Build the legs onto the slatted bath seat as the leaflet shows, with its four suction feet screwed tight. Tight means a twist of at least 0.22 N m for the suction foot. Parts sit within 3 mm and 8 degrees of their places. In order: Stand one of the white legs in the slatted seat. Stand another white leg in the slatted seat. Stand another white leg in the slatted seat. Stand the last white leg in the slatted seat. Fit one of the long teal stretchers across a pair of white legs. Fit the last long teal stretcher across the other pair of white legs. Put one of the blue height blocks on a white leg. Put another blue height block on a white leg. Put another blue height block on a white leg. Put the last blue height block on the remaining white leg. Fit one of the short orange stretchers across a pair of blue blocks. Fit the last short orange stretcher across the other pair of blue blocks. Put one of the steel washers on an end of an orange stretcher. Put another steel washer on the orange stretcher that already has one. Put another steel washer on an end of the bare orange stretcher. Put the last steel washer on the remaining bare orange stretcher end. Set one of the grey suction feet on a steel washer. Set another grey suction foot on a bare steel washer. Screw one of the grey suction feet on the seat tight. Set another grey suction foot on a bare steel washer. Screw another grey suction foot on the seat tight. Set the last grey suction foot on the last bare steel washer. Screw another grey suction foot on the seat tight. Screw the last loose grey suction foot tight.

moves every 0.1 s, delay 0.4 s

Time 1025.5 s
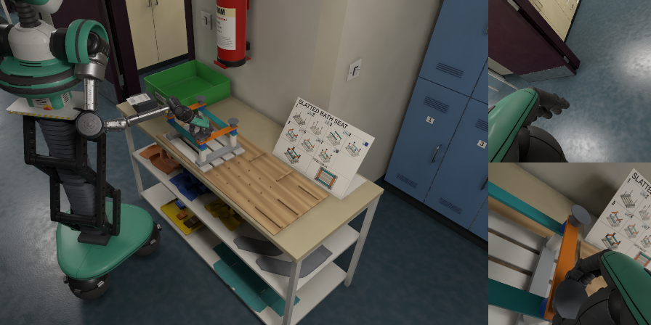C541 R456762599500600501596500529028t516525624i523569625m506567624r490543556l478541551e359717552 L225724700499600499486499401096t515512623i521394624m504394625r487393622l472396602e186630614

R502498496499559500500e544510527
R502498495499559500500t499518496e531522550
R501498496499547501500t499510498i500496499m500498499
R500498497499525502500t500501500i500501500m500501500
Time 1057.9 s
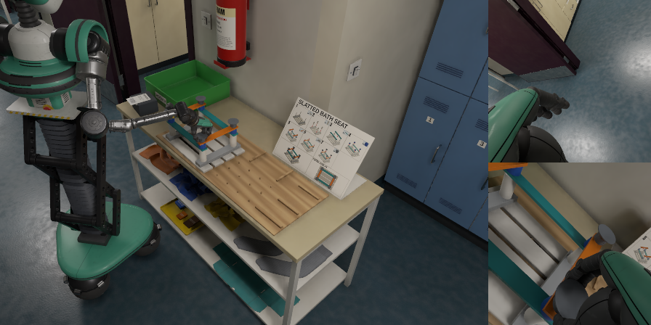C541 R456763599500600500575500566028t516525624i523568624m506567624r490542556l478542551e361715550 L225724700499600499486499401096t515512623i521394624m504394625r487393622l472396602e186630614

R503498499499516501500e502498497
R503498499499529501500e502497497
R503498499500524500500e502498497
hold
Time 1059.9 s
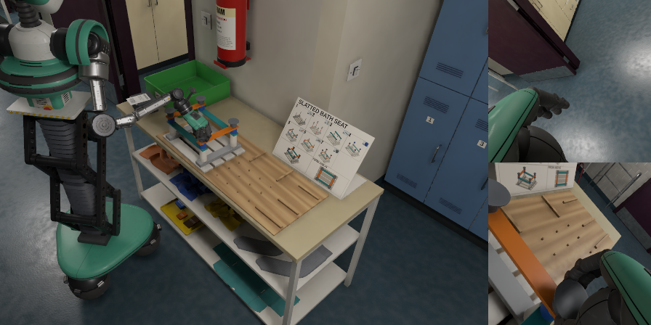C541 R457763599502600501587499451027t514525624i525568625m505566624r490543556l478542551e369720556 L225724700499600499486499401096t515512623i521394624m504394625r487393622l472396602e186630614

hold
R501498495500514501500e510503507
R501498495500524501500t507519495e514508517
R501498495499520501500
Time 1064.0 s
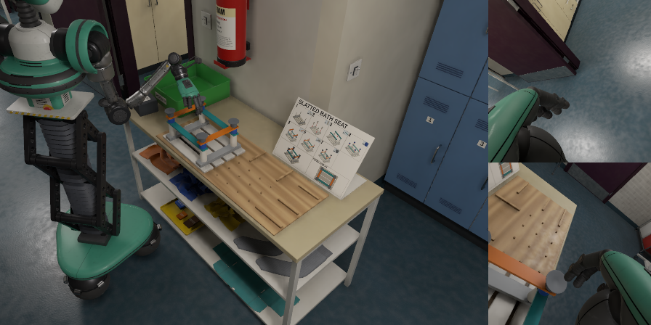C541 R448736615501600500557499418062t515508624i524585625m506585625r490541566l479539560e369733603 L225724700499600499486499401096t515512623i521394624m504394625r487393622l472396602e186629614

R513510492500480500500
R513510492501480500500
R512510492501480500500
R510509492500480500500e496498475
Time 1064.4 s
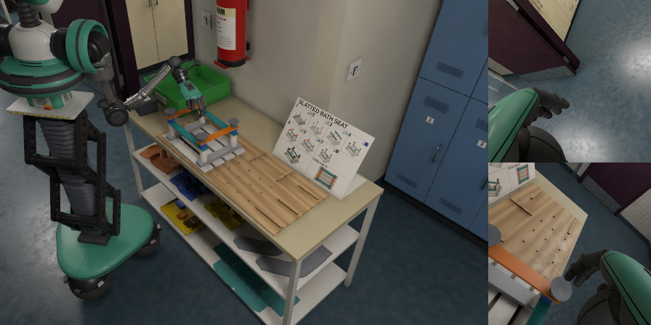C541 R452739613501600500569499428064t515507624i524586625m506587625r490541566l479539560e368734600 L225724700499600499486499401096t515512623i521394624m504394625r487393622l472396602e186630614

R508509491500480500500e498495464
R507509490500480500500e498492461
R506509490501480499500e495492467
R504509491501480499500e492492472
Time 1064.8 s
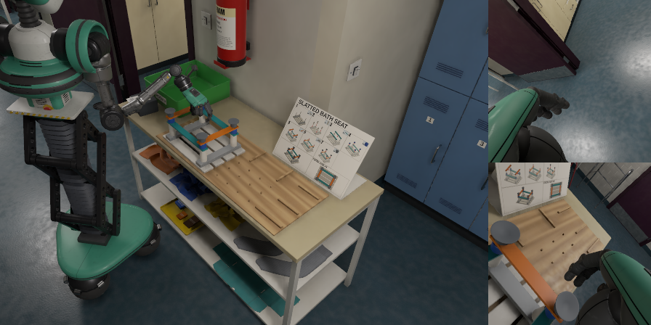C541 R457744610500600500589500454064t515507624i524586625m506587625r490541566l479539560e365733589 L225724700499600499486499401096t515512623i521394624m504394625r487393622l472396602e186630614

R502510491501480499500e494488464
R501509490500480500500e496484461
R500509489500480500500e494485467
R499509488500480500500e493485472
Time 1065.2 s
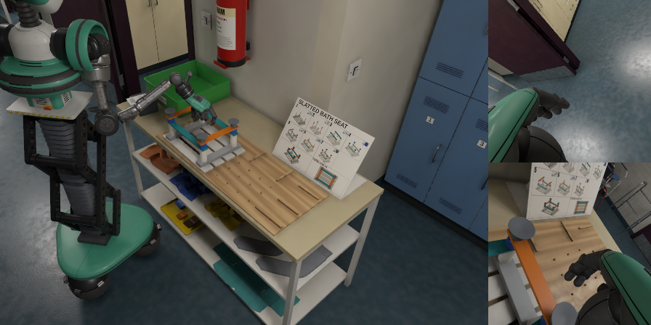C541 R459747606501600500598499481064t515507624i524586625m506587625r490541566l479539560e364730576 L225724700499600499486499401096t515512623i521394624m504394625r487393622l472396602e186630614

R497511488500480500500e495479466
R497510488501481500500e497476464
R496508489501483500500
R497506491501487500500
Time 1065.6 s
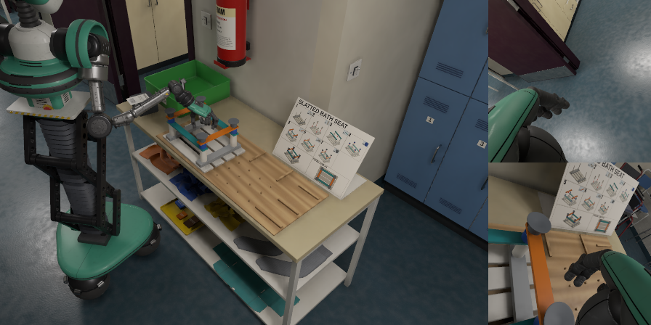C541 R459751602501600499600499509064t515507624i524586625m506587625r490541566l479539560e362724562 L225724700499600499486499401096t515512623i521394624m504394625r487393622l472396602e186629614

R498504495500493500500
hold
R500500501
hold
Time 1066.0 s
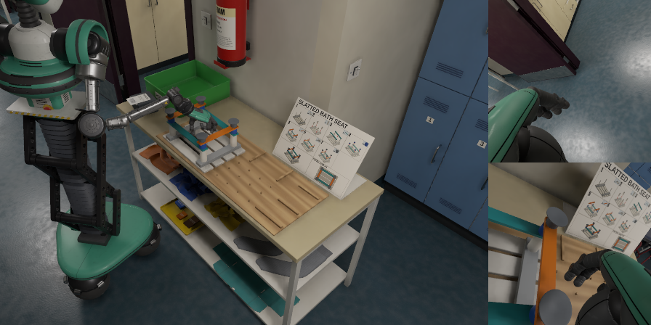C541 R458755598501600500595499531064t515507624i524586625m506587625r490541566l479539560e361717552 L225724700499600499486499401096t515512623i521394624m504394625r487393622l472396602e186630614

R500501501
R500507502501499500500
R499514504501498500500
R499518503
R499517501
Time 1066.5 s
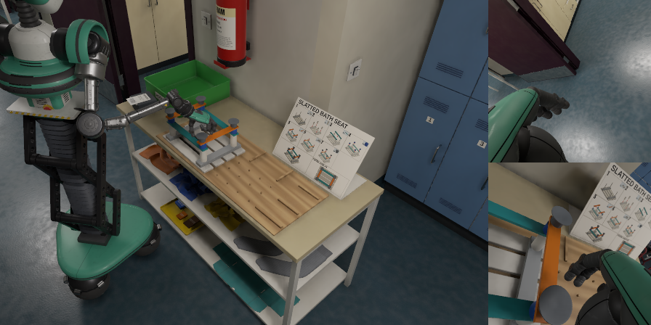C541 R458755598501600499594499535064t515507624i524586625m506587625r490541566l479539560e360716550 L225724700499600499486499401096t515512623i521394624m504394625r487393622l472396602e186630614

R500511500
R500504500
hold
hold
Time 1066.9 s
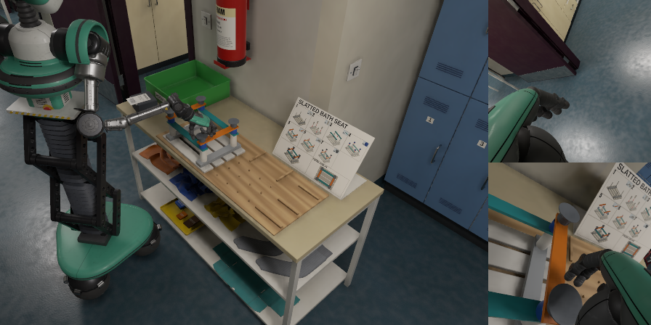C541 R458761599501600500593499536064t515507624i524586625m506587625r490541566l479539560e360717551 L225724700499600499486499401096t515512623i521394624m504394625r487393622l472396602e186630614

Rt500506500i500493500m500495500
Rt500512500i500488500m500489500
Rt500513500i500487500m500488500
Rt500511500i500488500m500489500
Rt500510500i500490500m500489500
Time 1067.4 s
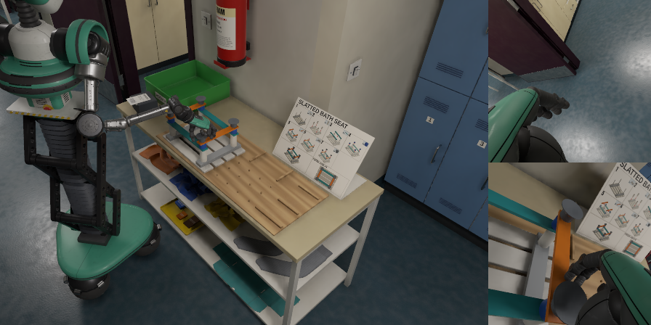C541 R458763599501600500593499536062t515508624i524584625m506586625r490541566l479539560e359717552 L225724700499600499486499401096t515512623i521394624m504394625r487393622l472396602e186630614

Rt500497500i500496500m500494500
Ri500501500m500496500
Rt500504499i499497499m501500500
Rt501514498i499493499m500497499r500500498l500501498
